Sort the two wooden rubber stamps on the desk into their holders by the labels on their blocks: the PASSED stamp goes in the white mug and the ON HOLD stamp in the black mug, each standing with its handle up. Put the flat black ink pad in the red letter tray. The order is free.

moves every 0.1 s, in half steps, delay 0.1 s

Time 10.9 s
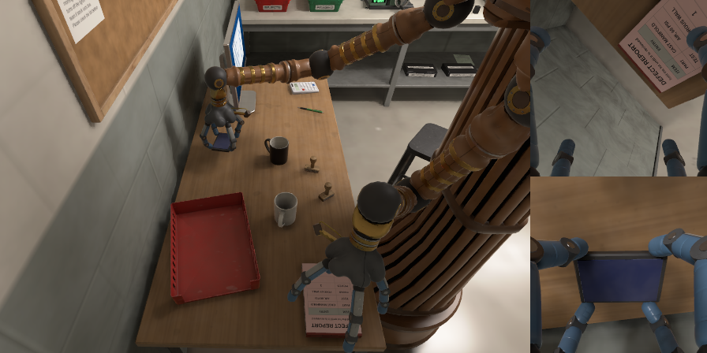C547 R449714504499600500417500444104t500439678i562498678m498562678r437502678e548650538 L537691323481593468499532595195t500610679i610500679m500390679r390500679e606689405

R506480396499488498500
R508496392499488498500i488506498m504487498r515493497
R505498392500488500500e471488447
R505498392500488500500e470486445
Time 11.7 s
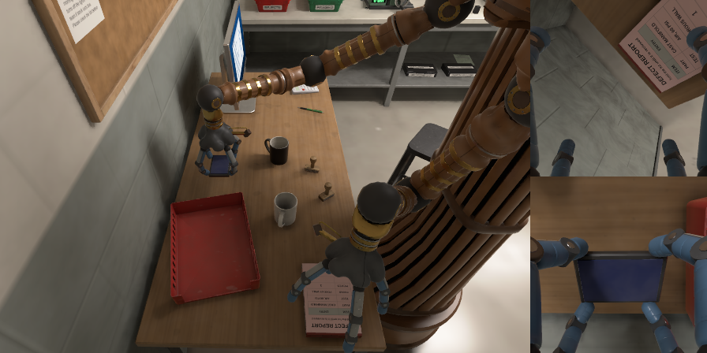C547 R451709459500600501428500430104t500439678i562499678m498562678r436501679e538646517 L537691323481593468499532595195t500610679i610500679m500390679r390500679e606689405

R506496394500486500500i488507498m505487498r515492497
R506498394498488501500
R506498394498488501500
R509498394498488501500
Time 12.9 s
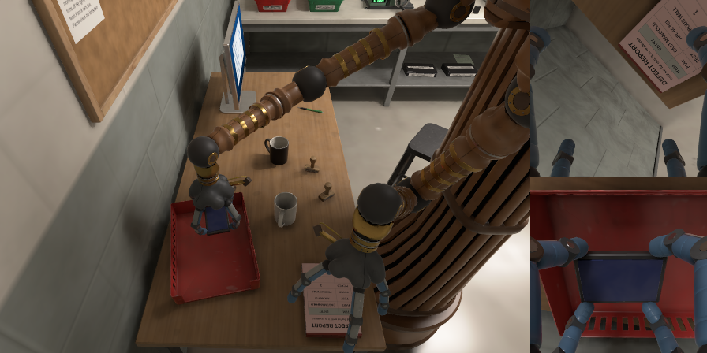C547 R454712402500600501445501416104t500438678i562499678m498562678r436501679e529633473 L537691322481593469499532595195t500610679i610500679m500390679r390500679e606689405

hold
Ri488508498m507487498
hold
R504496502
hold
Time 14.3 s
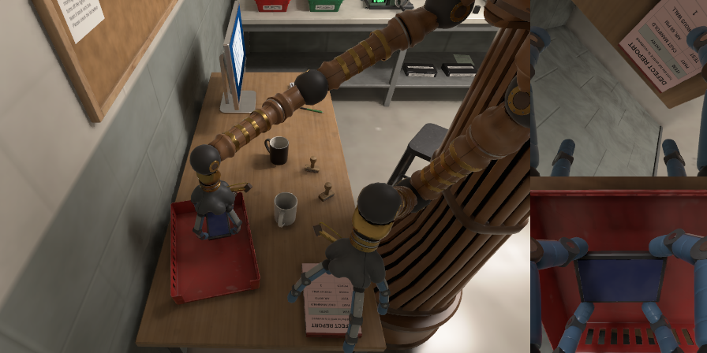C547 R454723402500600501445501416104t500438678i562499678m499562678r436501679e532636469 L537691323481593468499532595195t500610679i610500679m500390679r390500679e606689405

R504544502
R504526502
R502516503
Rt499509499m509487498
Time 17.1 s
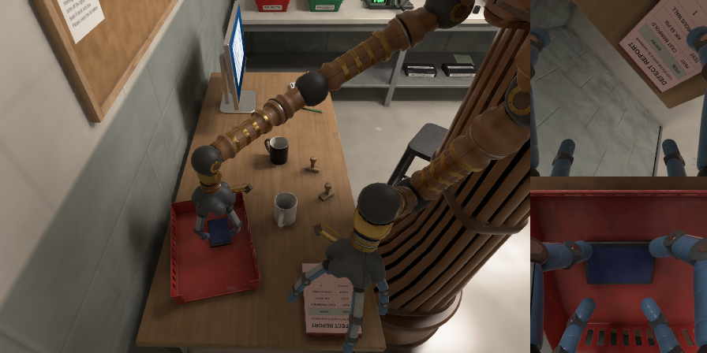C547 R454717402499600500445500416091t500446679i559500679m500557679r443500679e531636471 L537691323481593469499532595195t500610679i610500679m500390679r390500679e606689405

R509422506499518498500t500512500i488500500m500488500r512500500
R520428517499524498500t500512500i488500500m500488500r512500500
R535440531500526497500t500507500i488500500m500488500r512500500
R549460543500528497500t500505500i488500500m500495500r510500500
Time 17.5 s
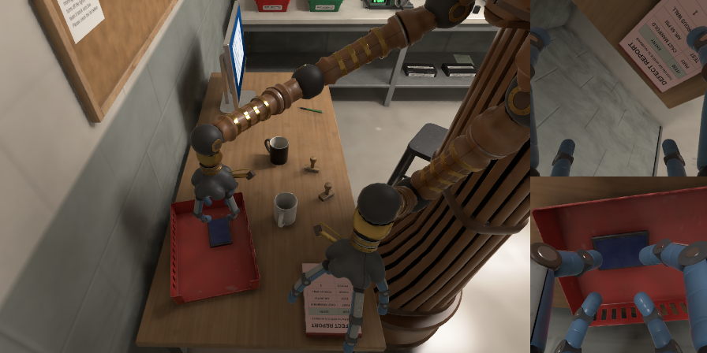C547 R458700405499600500432499427059t500462679i543500679m500541679r459500679e529636482 L537691322481593469499532595195t500610679i610500679m500390679r390500679e606689405

R557482550500530497500t500503500i495500500m500495500r505500500
R561496552502532499500i495500500m500497500r503500500
R562500554502532499500t500503499i496500498m500494498r504500498
R563500553500534497500t500501500i498500500m500498500r501500500e533548552
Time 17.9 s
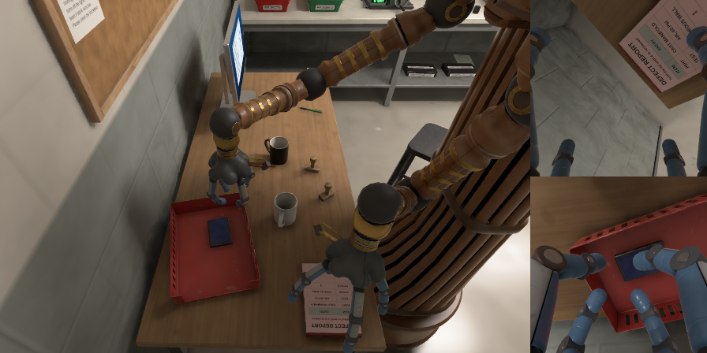C547 R470698416499600500417499444050t500466679i536500679m500535679r465500679e536648495 L537691323481593469499532595195t500610679i610500679m500390679r390500679e606689405

R562500554500536497500t500499500i499500500e528534559
R562502554500536497500t500499501e521520566
R562500554500536497500e518510569
R562500554500536497500e518506569
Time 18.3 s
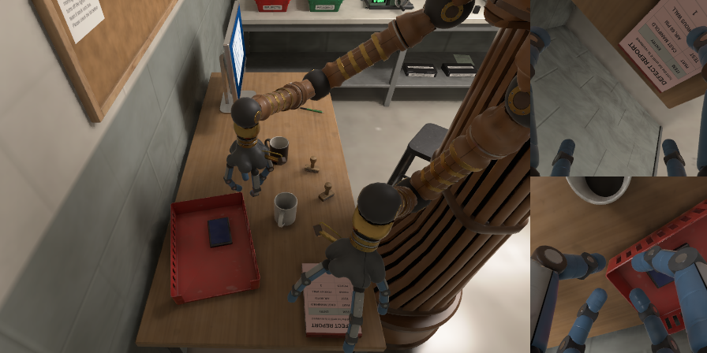C547 R481697426498600500406498465050t500465679i535500679m500535679r465500679e541653506 L537691323481593469499532595195t500610679i610500679m500390679r390500679e606689405

R562502554500536497500e518502569
R563502553500536497500e519498570
R563500553500538497500e518494569
R563500553499538496500e518490569
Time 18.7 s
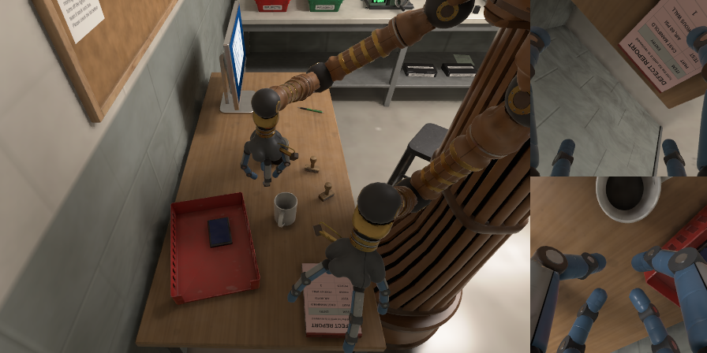C547 R496697439498600500400498496050t500465679i535500679m500535679r465500679e547655526 L537691323481593468499532595195t500610679i610500679m500390679r390500679e606689405

R561500552499536496500e521488569
R561500552500536497500e521482569
R561500552500538497500e521478569
R562500554500538497500e520472572
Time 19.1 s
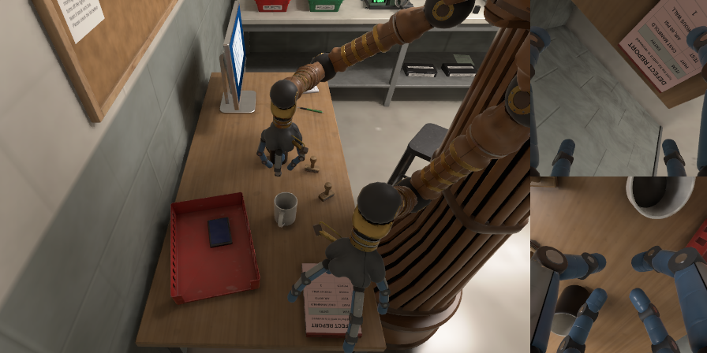C547 R509697450498600500403498524050t500465679i535500679m500535679r465500679e553652542 L537691323481593468499532595195t500610679i610500679m500390679r390500679e606689405

R563500553499536496500e522468571
R561500552499534496500e522462571
R561502552500534497500e522456571
R561504552500534497500e522452571
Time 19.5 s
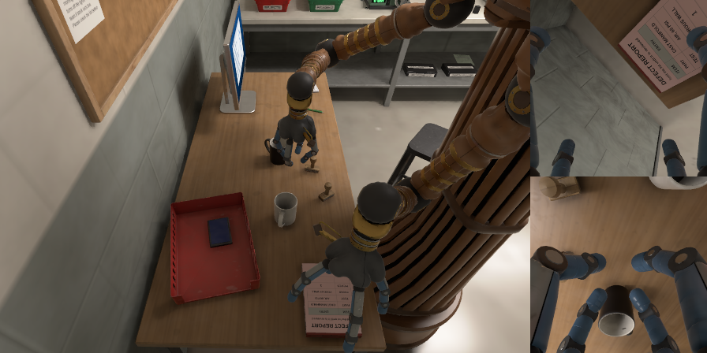C547 R521698460499600500411499545050t500465679i535500679m500535679r465500679e557647554 L537691323481593468499532595195t500610679i610500679m500390679r390500679e606689405

R562506551500532497500e522448568
R562510551500532497500e535462561
R559516551500530497500e555492551
R553524545500528497500e567518540
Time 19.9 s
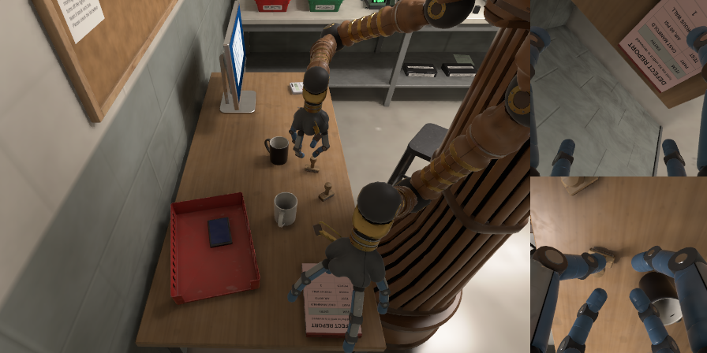C547 R535700473499600500426499568050t500465679i535500679m500535679r465500679e567637572 L537691323481593468499532595195t500610679i610500679m500390679r390500679e606689405

R546534536499528498500e563524528
R531536525502522499500e547522517
R515532511502514499500e528518504
R507522502502508499500e512510499
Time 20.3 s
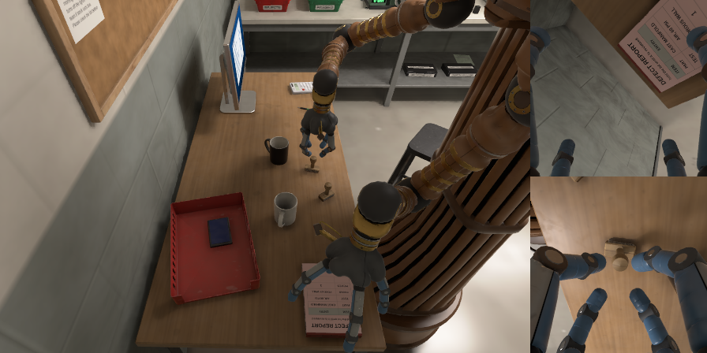C547 R542707479499600500438500578050t500465679i535500679m500535679r465500679e577641576 L537691323481593468499532595195t500610679i610500679m500390679r390500679e606690405

R502510499500504500500
hold
hold
hold
hold
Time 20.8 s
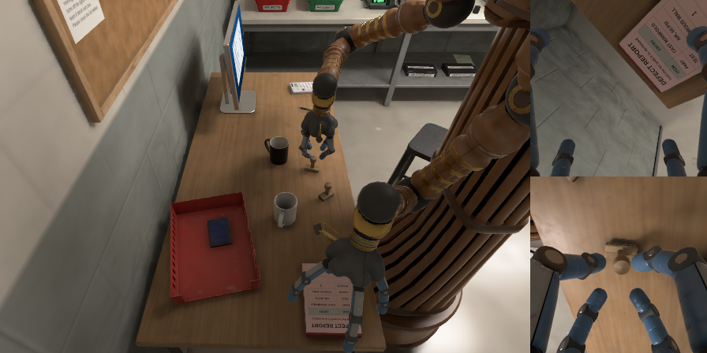C547 R542709479500600500440500580050t500465679i535500679m500535679r465500679e579643576 L537691323481593468499532595195t500610679i610500679m500390679r390500679e606689405

hold
R502498496
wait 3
R498520497t500506500i495500500m500495500r505500500
R493542498
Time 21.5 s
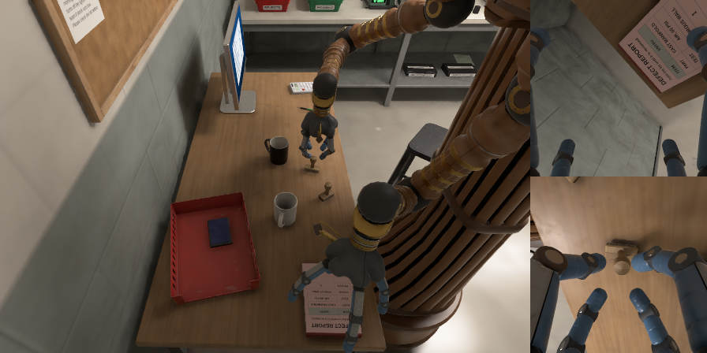C547 R542709479500600500440500580050t500465679i535500679m500535679r465500679e579643576 L537691323481593468499532595195t500610679i610500679m500390679r390500679e606689405

R494550499t500506500i495500500m500495500r505500500
R500546500t500506500i495500500m500495500r505500500
R502528499t500506500i495500500m500495500r505500500
Rt500506500i495500500m500495500r505500500
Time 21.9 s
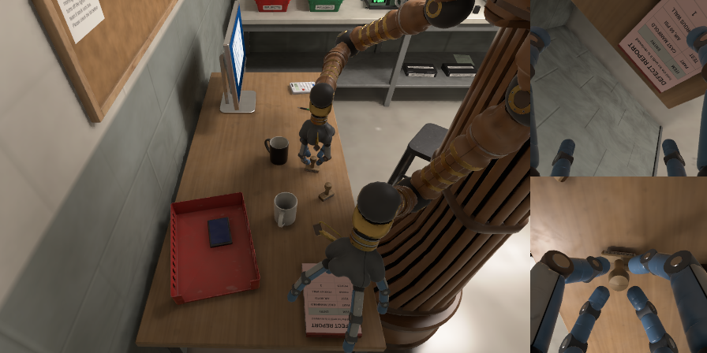C547 R541719479500600500440500580037t500473679i529500679m500529679r470500679e581646574 L537691323481593468499532595195t500610679i610500679m500390679r390500679e606689405

R502498499500500500500t500506500i495500500m500494500r505500500
Rt500506500i495500500m500494500r505500500
Rt500506500i495500500m500494500r506500500
Rt500501499i494500500m500499499r506500500
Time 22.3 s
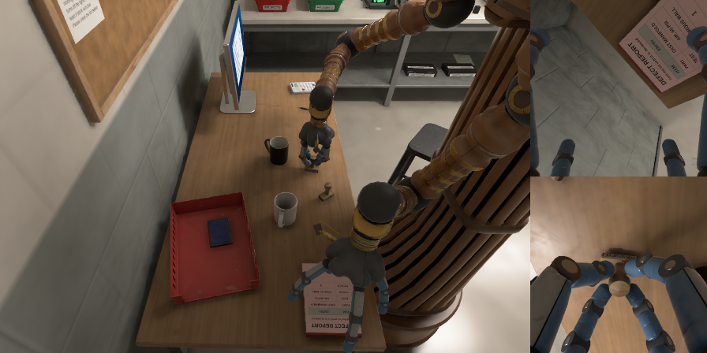C547 R541720479500600500440500580024t500480680i523500679m500523680r477500679e581647574 L537691323481593468499532595195t500610679i610500679m500390679r390500679e606689405

Ri494500500r506500500
Rt500506498i496500498m500493497r504500498
Rt500508497i494500496m500489496r506501496
Rm500490496r506501495
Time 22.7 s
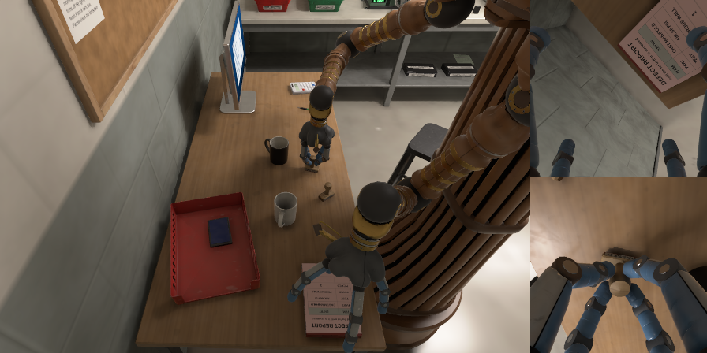C547 R541720479500600500440500580023t500481679i521500680m500523679r479499680e581647574 L537691323481593468499532595195t500610679i610500679m500390679r390500679e606689405

Ri494499496m500491496r507501496
hold
R503496498e493494500
R503482498
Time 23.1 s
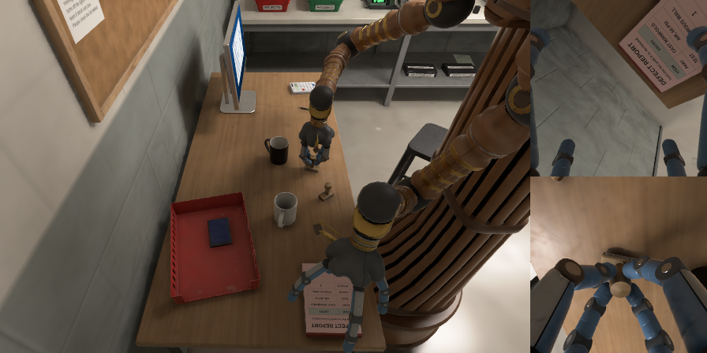C547 R541720479500600500440500580021t500483679i520500679m500523680r479500679e581646574 L537691323481593468499532595195t500610679i610500679m500390679r390500679e606689405

R502462499
R500440500
R500422497
R496412488e459470498
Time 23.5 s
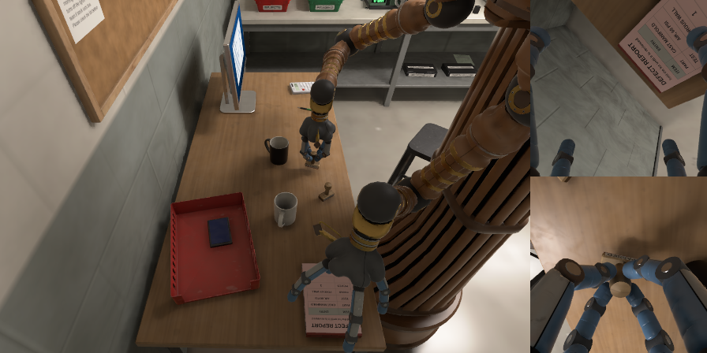C547 R541710479500600500440500580021t500483679i520500679m500523680r479500679e579643575 L537691323481593468499532595195t500610679i610500679m500390679r390500679e606689405

R491408477e426438494
R480418455e405434475
R470436435e391432456
R462462418t500505498i494501497m501491496e396454435
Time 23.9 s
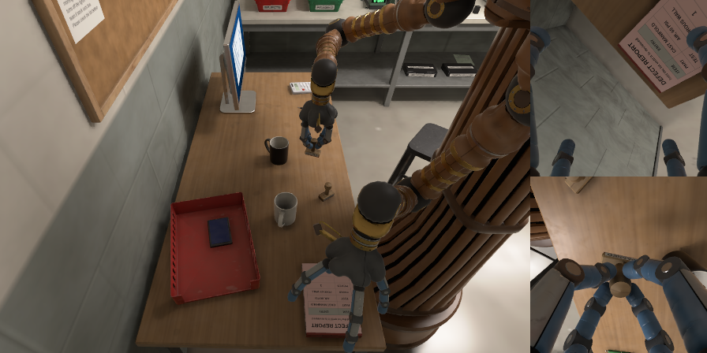C547 R538694474500600500440500580021t500483679i520500679m500523680r479500679e566634573 L537691323481593468499532595195t500610679i610500679m500390679r390500679e606689405

R459480411e412482421
R459492406e427502414
R458498409e437504415
R458500409e445504414
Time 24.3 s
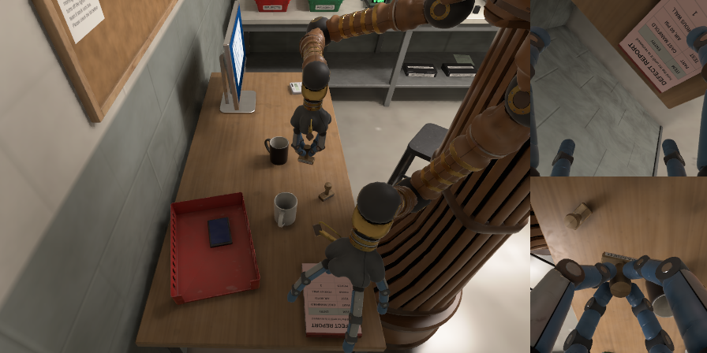C547 R528689453501600501440500580021t500483680i520501679m500523680r479500679e543628552 L537691323481593468499532595195t500610679i610500679m500390679r390500679e606689405

R458500409e449500413
R458500409e455498414
R457502410e459496414
R461506417e466498420
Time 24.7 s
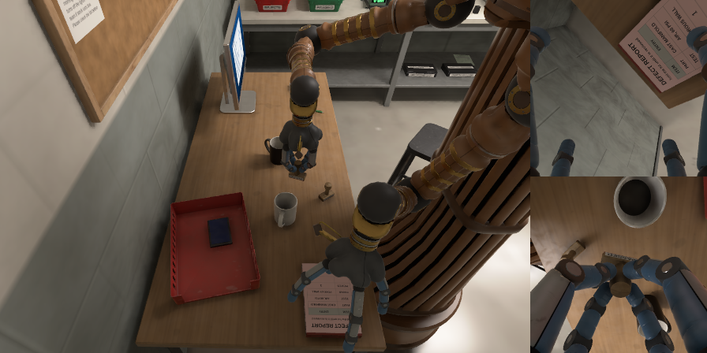C547 R520689436501600501440500580021t500483680i520501679m500523680r479500679e534628537 L537691323481593468499532595195t500610679i610500679m500390679r390500679e607689405

R466512426e475500429
R474516445e485502449
R482516466
R491510484
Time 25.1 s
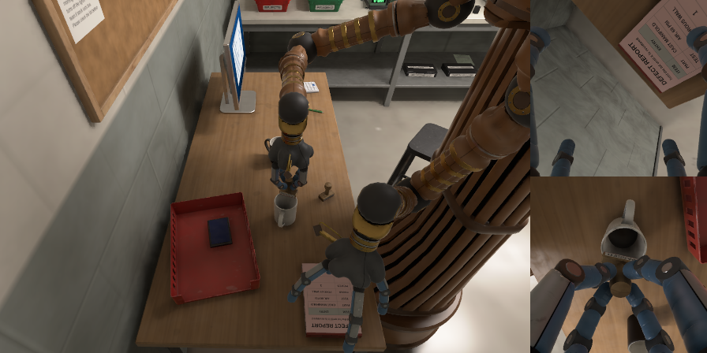C547 R512691419501600501440500580021t500483680i520501679m500523680r479500679e528627521 L537691323481593468499532595195t500610679i610500679m500390679r390500679e606689405

hold
hold
hold
hold
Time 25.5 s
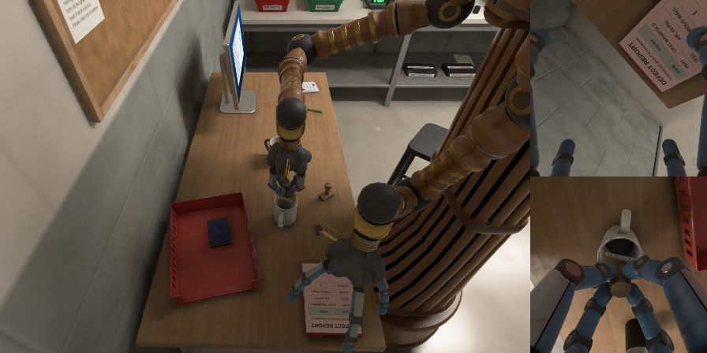C547 R511693417500600500440500580021t500483680i520501679m500523680r479500679e528628519 L537691323481593468499532595195t500610679i610500679m500390679r390500679e606689405

Rr506502497
hold
R502500503
hold
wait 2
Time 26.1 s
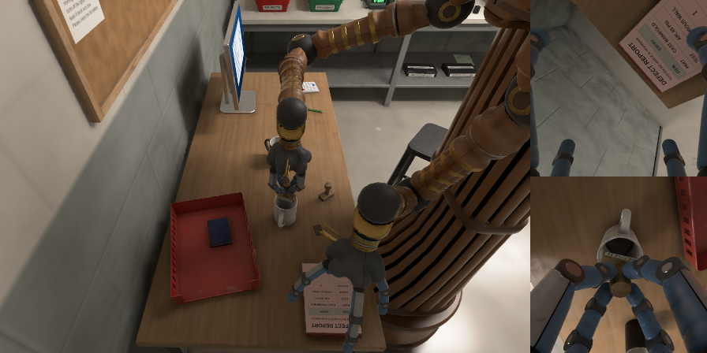C547 R511693418500600500440500580021t500483680i520501679m500523680r479500679e528628520 L537691323481593468499532595195t500610679i610500679m500390679r390500679e606689405

R502502499
R503508498
R504520499t500504498i495501497
R503534500i495501498m501492497r505500498
R501542502
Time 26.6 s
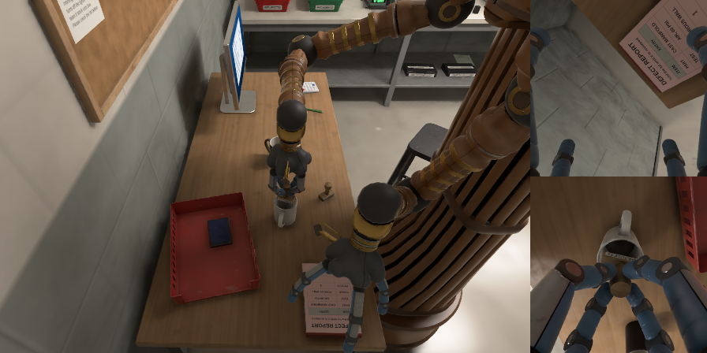C547 R511695417500600500440500580021t500483680i520501679m500523680r479501679e528629519 L537691323481593468499532595195t500610679i610500679m500390679r390500679e606689405

R500546503e507516500
R501546502e507514500
R501540502
R501528502m501492496
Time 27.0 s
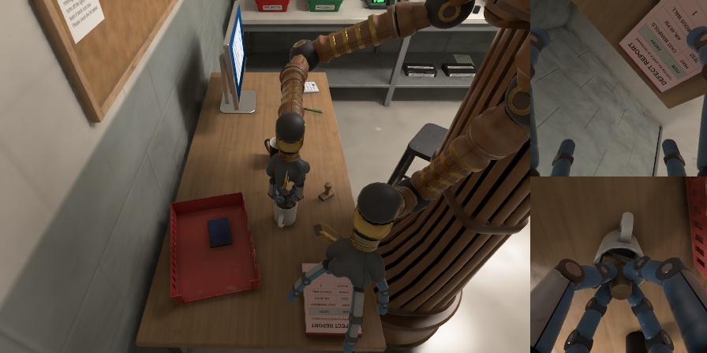C547 R511706417500600500440500580020t500483679i520501679m500522680r480500679e531634519 L537691323481593468499532595195t500610679i610500679m500390679r390500679e606689405

R501518502i494500497
R501508502
Ri495500497
Ri496500498
